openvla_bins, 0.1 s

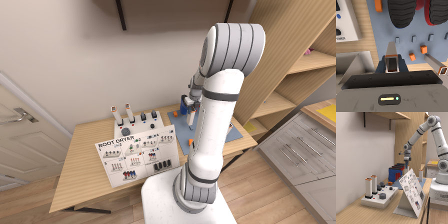R 159 -3 767, 0 68 73, 96 -22 20, 30. Base. Head -17 47. Camera 792, 0 -68 -73

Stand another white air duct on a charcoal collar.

108 127 127 128 128 128 57 128 128 128 128 128
